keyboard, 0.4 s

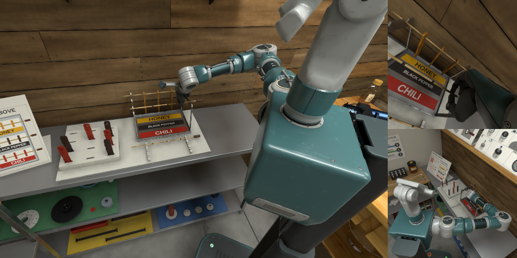R -26 582 822, 5 100 1, -24 0 97, 0, tips 19 36 106, 20 52 108, 6 44 65, -10 42 59, -22 41 53. Base. Camera 760, 4 67 74, 100 -7 0

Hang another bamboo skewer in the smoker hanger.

> a1 f2 thumb -1 -2 1 index 0 1 2
